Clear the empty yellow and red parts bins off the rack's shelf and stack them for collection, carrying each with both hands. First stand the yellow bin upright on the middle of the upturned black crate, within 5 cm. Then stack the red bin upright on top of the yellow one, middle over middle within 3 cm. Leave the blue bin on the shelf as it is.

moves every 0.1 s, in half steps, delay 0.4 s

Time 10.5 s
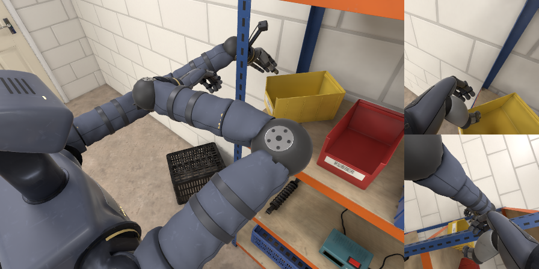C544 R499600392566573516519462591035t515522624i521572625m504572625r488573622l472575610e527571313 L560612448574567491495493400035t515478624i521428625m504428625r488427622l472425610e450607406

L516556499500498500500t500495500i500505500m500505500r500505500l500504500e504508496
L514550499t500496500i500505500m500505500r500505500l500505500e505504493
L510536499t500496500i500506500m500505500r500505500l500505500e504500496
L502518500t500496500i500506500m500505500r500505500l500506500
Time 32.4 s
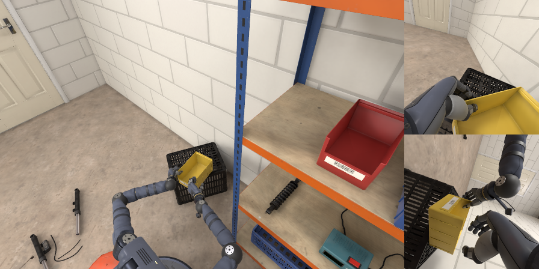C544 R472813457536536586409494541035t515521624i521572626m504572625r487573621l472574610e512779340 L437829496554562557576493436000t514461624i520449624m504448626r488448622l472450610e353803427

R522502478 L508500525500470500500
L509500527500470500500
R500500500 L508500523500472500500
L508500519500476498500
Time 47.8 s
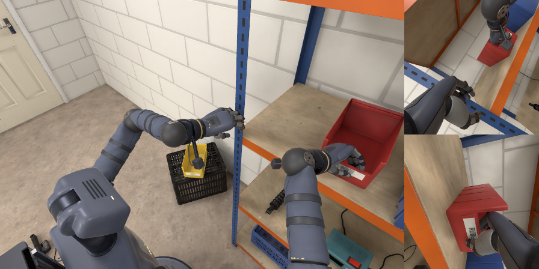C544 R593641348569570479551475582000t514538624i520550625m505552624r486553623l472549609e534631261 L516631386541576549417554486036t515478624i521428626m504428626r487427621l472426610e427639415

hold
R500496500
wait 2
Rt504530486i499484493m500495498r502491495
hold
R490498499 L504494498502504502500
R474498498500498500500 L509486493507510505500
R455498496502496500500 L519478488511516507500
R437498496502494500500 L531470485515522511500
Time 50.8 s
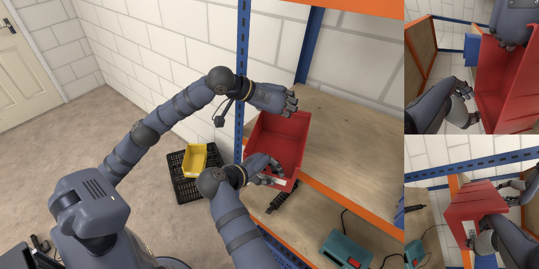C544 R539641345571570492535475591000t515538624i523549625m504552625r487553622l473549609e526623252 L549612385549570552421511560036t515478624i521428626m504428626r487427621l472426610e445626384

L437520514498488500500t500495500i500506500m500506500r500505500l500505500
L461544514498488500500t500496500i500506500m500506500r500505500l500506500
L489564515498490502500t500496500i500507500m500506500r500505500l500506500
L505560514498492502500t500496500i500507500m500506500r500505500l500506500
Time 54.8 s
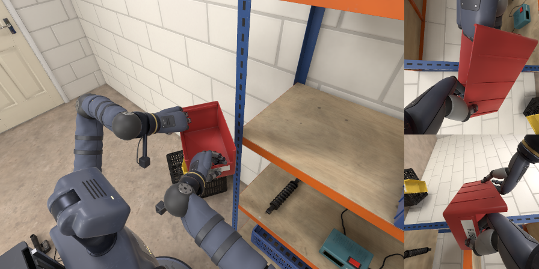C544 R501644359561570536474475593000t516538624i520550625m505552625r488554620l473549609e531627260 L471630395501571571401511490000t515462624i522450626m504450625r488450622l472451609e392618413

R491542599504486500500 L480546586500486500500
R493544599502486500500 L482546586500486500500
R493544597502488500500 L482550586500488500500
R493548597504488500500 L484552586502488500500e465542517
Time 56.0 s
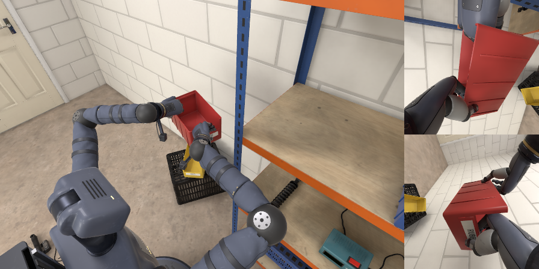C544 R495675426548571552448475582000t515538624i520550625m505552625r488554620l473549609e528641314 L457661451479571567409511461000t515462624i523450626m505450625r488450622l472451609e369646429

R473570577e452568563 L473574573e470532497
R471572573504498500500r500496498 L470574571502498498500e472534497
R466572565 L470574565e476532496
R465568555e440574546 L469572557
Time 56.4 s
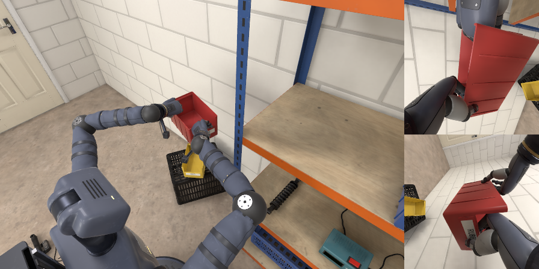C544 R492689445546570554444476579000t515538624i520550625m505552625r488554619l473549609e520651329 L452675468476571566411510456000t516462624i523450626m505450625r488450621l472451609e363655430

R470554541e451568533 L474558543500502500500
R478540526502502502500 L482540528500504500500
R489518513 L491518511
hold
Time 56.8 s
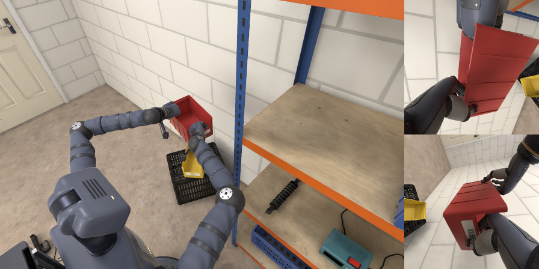C544 R485706461545570555443475578000t515538624i520550625m505552625r488554619l473549609e508665343 L446692484475571566411511455000t515462624i523450626m505450625r488450622l472451609e357662430

hold
hold
L502498500
R498500498i500487494m500495497r500496498 L502502500
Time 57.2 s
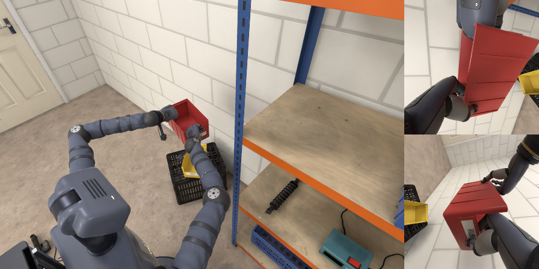C544 R481716468546570554444475579000t515538624i520550625m505552625r488554619l473549609e499675348 L441702491476571566411510456000t516462624i523450626m505450625r488450622l472451609e353666429

R498506498e502510500 L502508498e500508500
R500514498e502518500 L502516498e500518500
R498522500i495486493e502526500 L502522498e500526500
R498528500e500532500 L502528498e500532500
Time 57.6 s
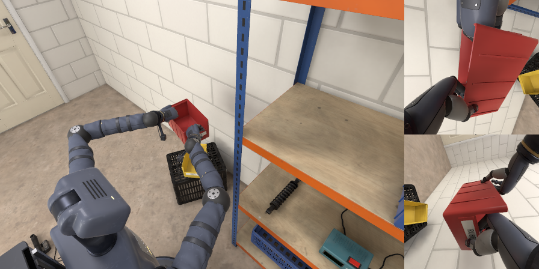C544 R481716468546570555444475579000t515538624i520550625m505552625r488554619l473549609e499675348 L441702492476571566411511457000t516462624i523450626m505450625r488450622l472451609e353666429

R498534500e500538500 L502536496t505469485m499504498e500538500
R498540500e500544500 L502542496e500542500
R498548498i498486494r501496498e500548500 L502548498e500546500
R498552498e500552500 L502554498e500548500
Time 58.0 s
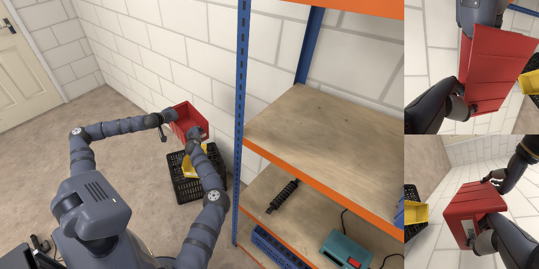C544 R481719468546570555444475579000t516538624i524549625m504552625r488555620l473549609e499679348 L441705492476571566411511457000t515462624i523450626m505450625r488450622l472451609e353670429

R498552500e498552500 L502554496e502548502
R500538500e498540500 L502538496e502540500
R498532500e500536500 L502532498e502536500
R498538498e500542500 L502538496e502542500
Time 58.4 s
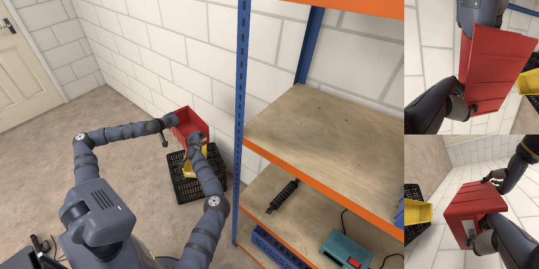C544 R481729468545570555444475579000t515539624i521550625m504553625r488555620l473549609e499688348 L441715492476571566411511457000t516462624i523450626m504449625r488450622l472451609e353679429

R500542500e500546500 L502544496e500546500
R500540500e500546500 L502544498e500546500
R498540498e500544500 L502542498e502544500
R498542498e500544500 L502542496e502544500
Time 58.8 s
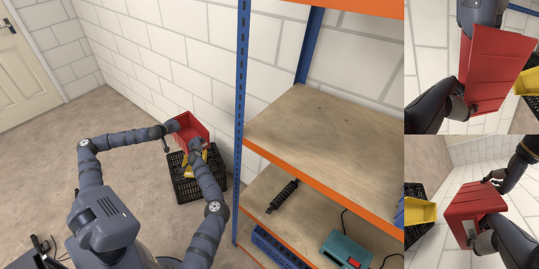C544 R481739468545570555444475579000t514539624i519550626m504553625r488556620l473549609e499698348 L441725492476571566411511457000t516462624i523450626m503449625r488450622l472451609e353688429

R500542500e500546500 L502542496e502544500
R500542500i500486494m500493496r500497499e498546500 L502542498e502546500
R498542500e498546500 L502544498e500546500
R498540500e500542500 L502542498e502544500
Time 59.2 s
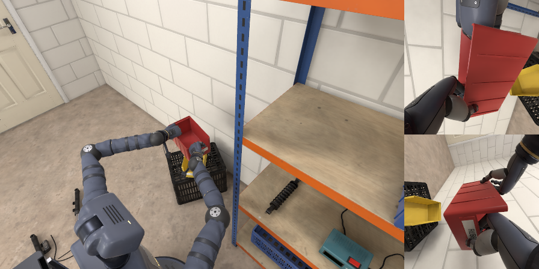C544 R481749468545570555444475579000t514539624i519550626m504553625r488556620l473549609e499708348 L441735492476571566411511457000t516462624i523450626m503449625r488450622l472451609e353698429

R498540500e500544500 L502540498e502544500
R498540498e500544500 L502542496e502544500
R498542498e500546500 L502544496e500546500
R500538500e500542500 L502540498e500544500
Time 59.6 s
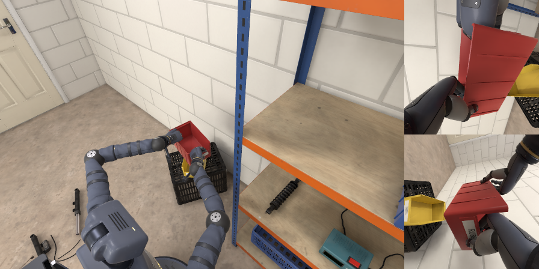C544 R481758468545570555444475579000t514539624i518550625m504553625r488556620l473549609e499718348 L441744492476571566411511457000t516462624i523450626m503449625r488450622l472451609e353708429

R500538500e500542500 L502538498e502542500
R498542500e500546500 L502542498e502544500
R498544500e500546500 L502544498e502546500
R500544500e500546500 L502544498e502546500
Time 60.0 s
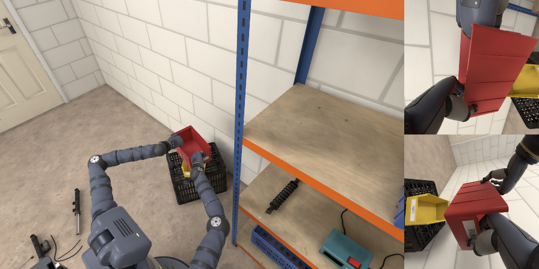C544 R481769468545570555444475579000t513539624i517550625m504553625r487556620l473549609e499728348 L441755492476571566411511457000t516462624i523450626m503449625r488450622l472451609e353718429

R500542500e500546500 L502544496e500546500
R500540498e500546500 L502542496e502544500
R498540498e500544500 L502540498e500544500
R498538500e498540500 L502538498e502542500
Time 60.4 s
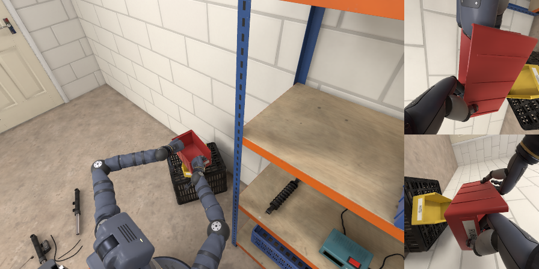C544 R481779468545570555444475579000t513539624i517550625m504553625r487556620l473549609e499738348 L441765492476571566411511457000t516462624i523450626m503449625r488450622l472451609e353728429

R498538500e498542500 L502540498m501505498r501506497e500542500
R500536500e500540500 L502538498e502540500
R498536500e500540500 L502536498e500540500
R498534500e500538500 L502534498e500540500
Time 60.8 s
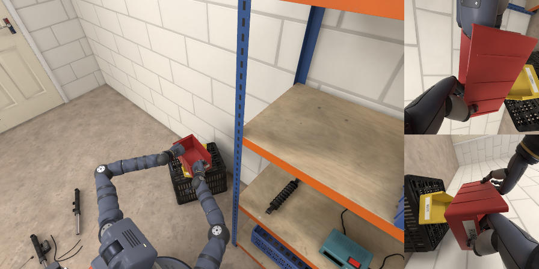C544 R481788468545570555444475579000t513539624i517550625m504553625r487556620l473549609e499748348 L441774492476571566411511457000t516462624i523450626m503449625r488450622l472451609e353738429

R498528500i502485493r500497499e500536500 L502530498e500540500
R498520500e500528500 L502522496e500532500
R498514498i499487494e500520500 L502516496e500520500
R498508498t504531485i494492497e500510500 L502508498e502510500
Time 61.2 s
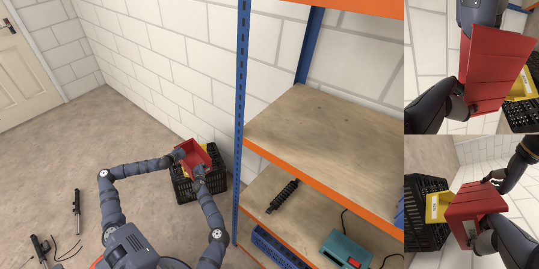C544 R481797468545570555444475579000t513539624i517550625m504553625r487556620l473549609e499756348 L441783492476571566411511457000t516462624i523450626m504450625r487450622l472451609e353747429

Re498502502
Ri499487494
hold
hold
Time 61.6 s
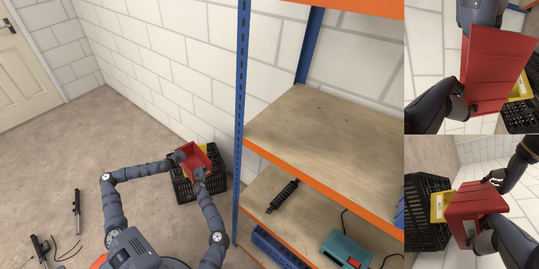C544 R481802468545570555444475579000t516538624i526549625m504553625r487556620l473549609e499763348 L441789492476571566411510457000t516462624i523450625m504449625r487449622l472451609e353754429

R498498500
R498498502i497488495m501492496 L502500498
R497504508 L500506504
R493514511 L499514508
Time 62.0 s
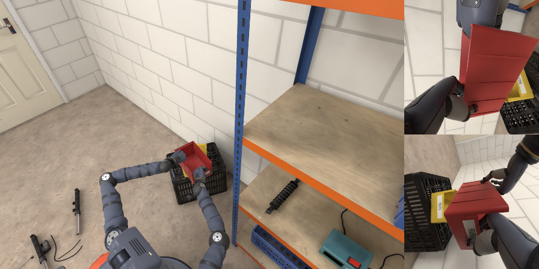C544 R481803468545570555444475579000t515539624i522550626m504553625r487557620l473549609e499763348 L441789492476571566411511457000t516462624i523450626m504449625r487450622l472451609e353753429

R493520509 L499522508
R495522507 L500524504
R496522504 L500524500
R496520500 L502520498
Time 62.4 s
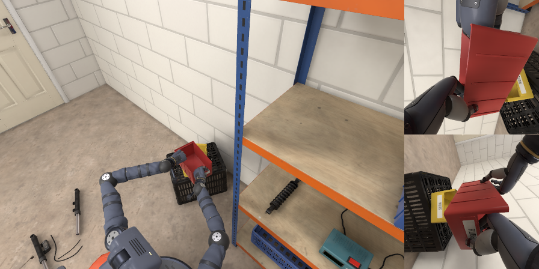C544 R481803468546570555444475579000t515539624i523550626m504553625r487557620l473549609e498763348 L441790492476571566411511457000t516462624i523450626m504449625r487450622l472451609e353754429

R498514500 L502516498r501507496
R498510500 L504510498
R498504500
hold
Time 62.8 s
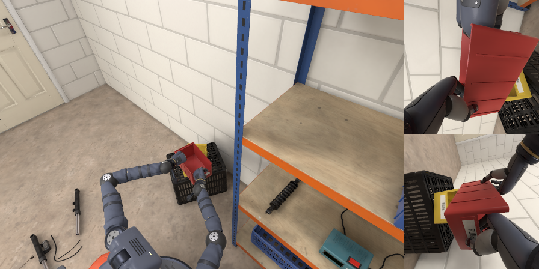C544 R480808470546570555444475579000t515539624i523551626m504553625r487557620l473549609e495767350 L440794494476571566411510456000t516462624i523450625m504449625r487450622l472451609e353755429

hold
Rt503520492i498491497m500495498r500498499
Rt501505498i499498499m500499499r500499500 L502500498
Rt500499500i500501500m500501500r500501500l500501500
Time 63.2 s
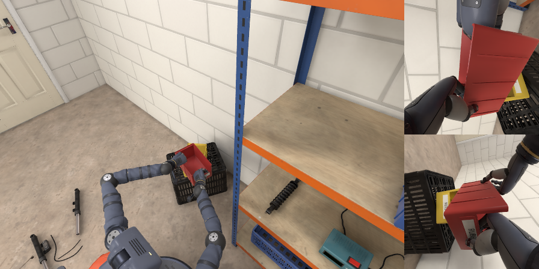C544 R480812470545570555444475579000t515539624i523551626m504553625r487556620l473549609e494768350 L440797494476571566411511457000t515462624i523450625m504450625r487450621l472451609e353756429

Rt500499500i501505501m500503500r500503500l500503500
Rt500499499i501505500m500504500r500505500l500504500
R500496500t500497499i500504499m500506500r500506500l500507500
R500482496t501488499i501520498m500513500r500510501l498517501
R497466490t501484500i500519500m500513501r500514501l499516501
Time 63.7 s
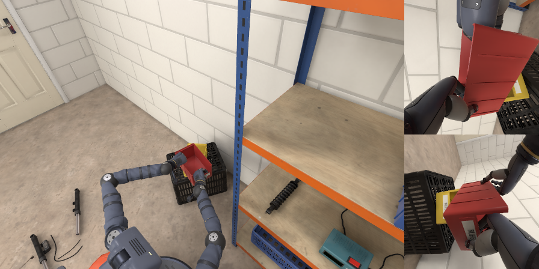C544 R480812470545570555444474579002t515535625i523551626m504554625r487557620l473549609e494768350 L441797494476571566410511457000t516462624i523450626m504450625r487450621l472451609e353756429

R496446478t500490500i499516500m500510500r500509501l500514500
R497432466t500497500i498505500m500505500r501503500l501509499
R507436449m500502500e562464470 L499498510
R516452434i499500500 L498496522
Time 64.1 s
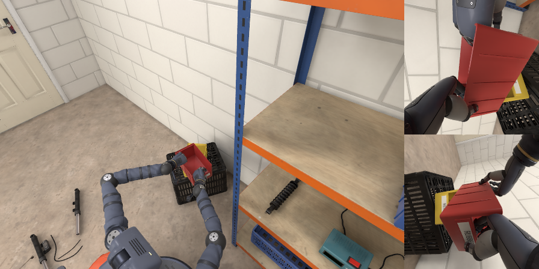C544 R480809470545570555444474579021t515527624i523562625m504565625r487567621l472563610e495767350 L441798493476571566410511457000t516462624i523450626m504450625r487450621l472451609e354756429

R523466426 L499496534502502500500
R527474423 L500498544502506500500i497518491
R527482427e558462448 L500498548500506498500
R524486436e546456452 L500498548500504498500t504469485i498517492
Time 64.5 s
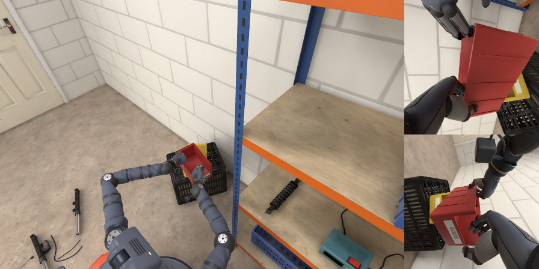C544 R480796461545570556444474579036t515521624i521572625m504572625r488572621l472574609e505759345 L441797495476571566410510457000t516462624i523450626m504450625r487450621l472451609e354756429

R519492448e535472461 L498496548502504500500i499516493m500505497
R515496462e525490472 L498496548502506500500
R508498481e513500487 L500496546
R503500494e504498496 L498498546502504500500i496519491m501506497
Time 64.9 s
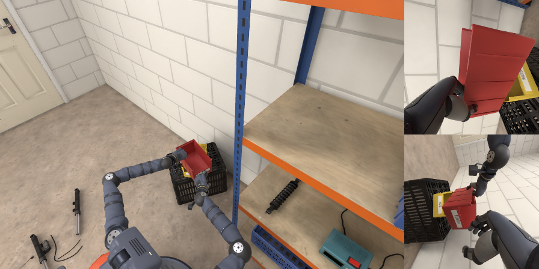C544 R485790445545569556444474578036t515521624i521572625m504572625r488572621l472575609e519753334 L441798505479571567409511460000t515462624i520450625m504450625r487450621l472451609e356755430

Re500500500 L500500548502506500500
L498500548
L500498548500504500500
L498498546500506500500
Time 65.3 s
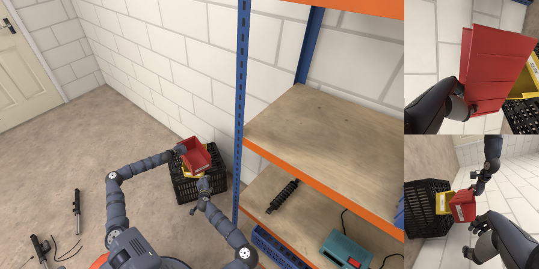C544 R487789438545570555444474579036t515521624i521572625m504572625r488572621l472575609e525750328 L441797515481571568408511463000t516462624i523450626m504449625r487450621l472451609e360755431

L500498542502504498500
L499498536502502498500
L500500526502502500500
L500502518502502500500
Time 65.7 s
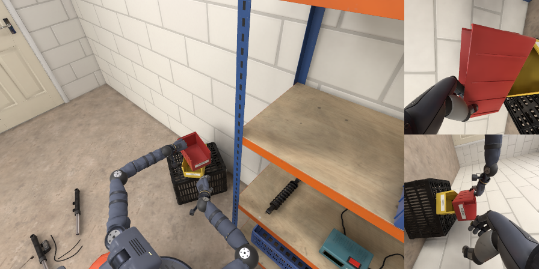C544 R488790438545570555444474579036t515521624i521572625m504572625r488572621l472575609e525750328 L441797526483571568406510467000t516462624i522450626m504449625r487450621l472451609e366754433

L499502510
hold
hold
hold
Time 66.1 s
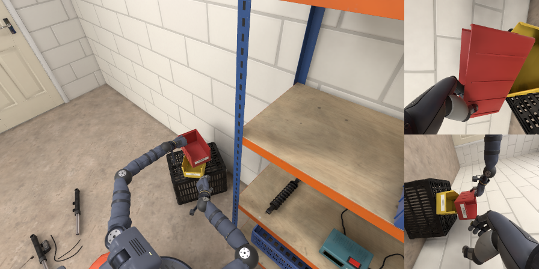C544 R487790438545570555444474579036t515521624i521572625m504572625r488572621l472575609e525750328 L441797533485571569406511469000t516462624i522450626m504449625r487450621l472451609e372755434

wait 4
L498500502500508500500
L496500504500516500500
L494500505500522500500
L494500505500522500500
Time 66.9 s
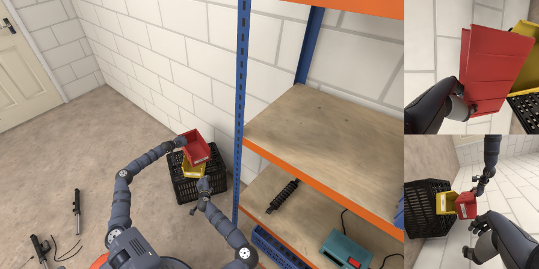C544 R487789438545570555444474579036t515521624i521572625m504572625r488572621l472575609e525750328 L441798533486571569405511469000t516462624i522450626m504449625r487450621l472451609e373756435

L494502503500518500500
L496502502502514500500
L498502502502508498500
R500502500
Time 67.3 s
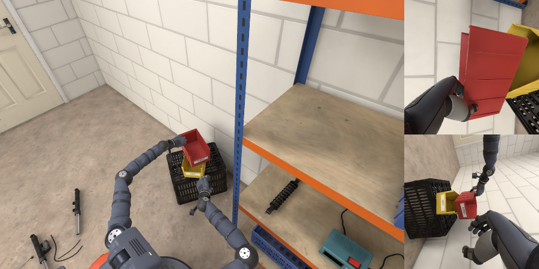C544 R487790438545570555444474579036t515521624i521572625m504572625r488572621l472575609e525750328 L441797534494571570402510481000t516462624i522449626m504450625r487451621l472451609e372757435

hold
hold
Lt502477490i497515494m500504498r501505498
L500500500t500492497i499505498m500501499r501502499
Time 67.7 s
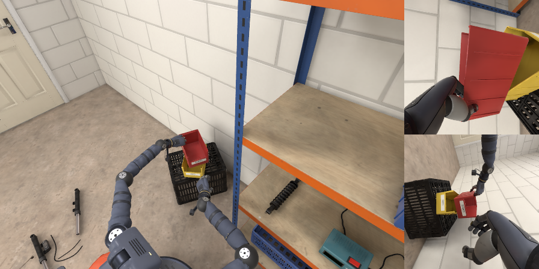C544 R487789438545570555444474579036t515521624i521572625m504572625r488572621l472575609e525750328 L440797534500571571401511489000t516462624i522449626m504450625r487451621l472451609e372760435

Lt500501500i502500500m500499500r500499500l500499500
L500498500500500500500t501502500i504498501m500498500r500498500l500497500
L500500500t500503500i501497500m500497500r500496500l500496500
L500498498t500504500i501495500m500496500r500496500l500495500
L499484494t500511500i500486499m500488500r500488500l499488500
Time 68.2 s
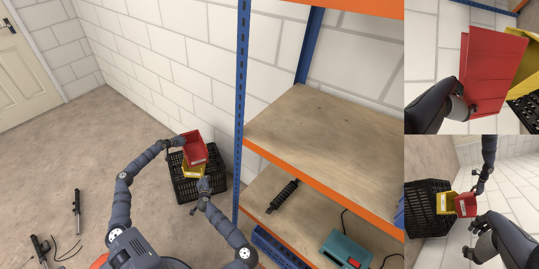C544 R487790438545570555444474579036t515521624i521572625m504572625r488572621l472575609e525750328 L440798534500571571401511489000t515462624i517449626m504449625r487450621l472451609e372761435

R500498500 L499464488t500518500i501474498m500480500r500479500l500482501
L498444476i499478497m500485500r500483500l498479501
L492432461i499488499m500488500r501489500l500485500e457462486
L485428441i499498500r500494500l501491499
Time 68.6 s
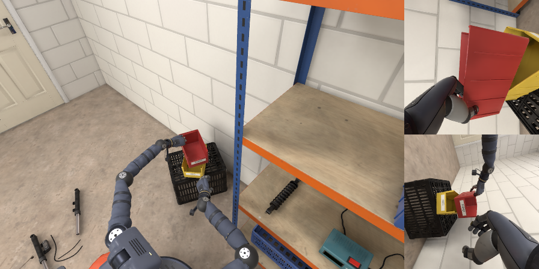C544 R487790438545570555444474579036t515521624i521572625m504572625r488572621l472575609e525750328 L440798534500571570401511489004t515465624i521447626m504446625r487447621l473448609e372760435

L481434423
L476442412r500498500
L474450412
L479462426
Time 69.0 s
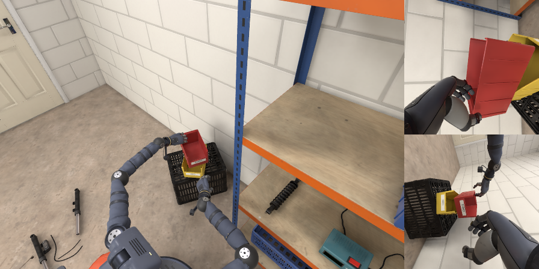C544 R488790438545570555444474579036t515521624i521572625m504572625r488572621l472575609e525750328 L440789531500571571401511489042t515482624i521423625m504428625r487427621l471426610e366755433

L485474447
L493486472
hold
hold
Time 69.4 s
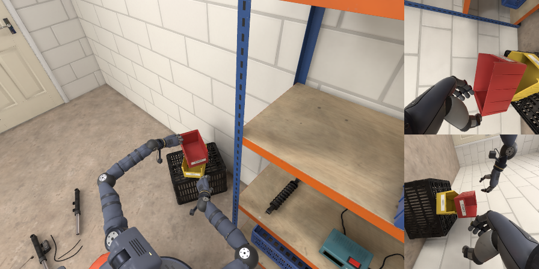C544 R487790438545570555444474579036t515521624i521572625m504572625r488572621l472575609e525750328 L434774511500570571401511489046t515484624i521423625m504423625r487423621l473420609e350753427

L500500500
hold
hold
hold
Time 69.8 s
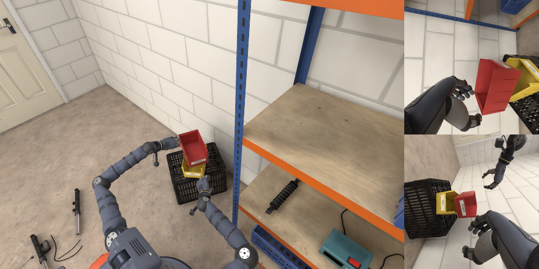C544 R487790438545570555444474579036t515521624i521572625m504572625r488572621l472575609e525750328 L432770504500571571401511489046t515484624i521423625m504423625r487423621l473420609e345754425

hold
hold
hold
hold
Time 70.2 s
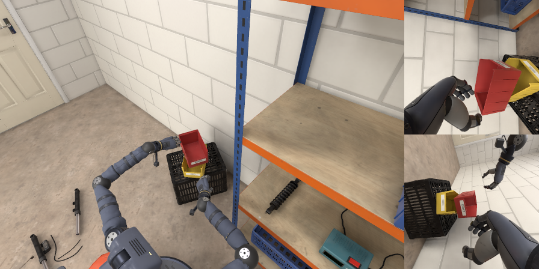C544 R487790438545570555444474579036t515521624i521572625m504572625r488572621l472575609e525750328 L432770504500571571401511489046t515484624i521423625m504423625r487423621l473420609e345754425

hold
hold
hold
hold
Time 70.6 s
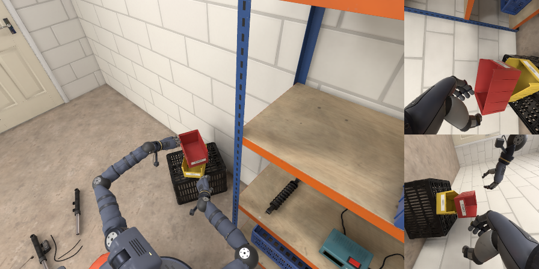C544 R487790438545570555444474579036t515521624i521572625m504572625r488572621l472575609e525750328 L432770504500571571401511489046t515484624i521423625m504423625r487423621l473420609e345754425

done
